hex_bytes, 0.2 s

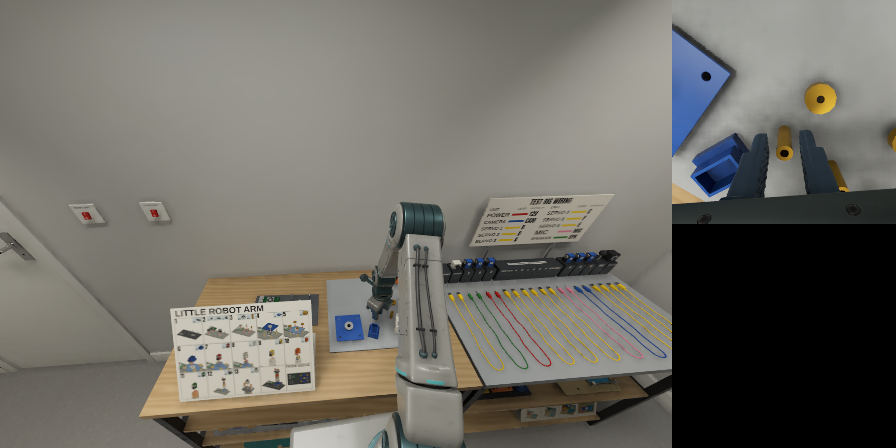R 169 816 537, 0 100 0, 67 0 74, 25. Base. Camera 857, 0 57 82, 100 0 0

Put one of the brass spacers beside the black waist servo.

800800800800800800FFA800800800
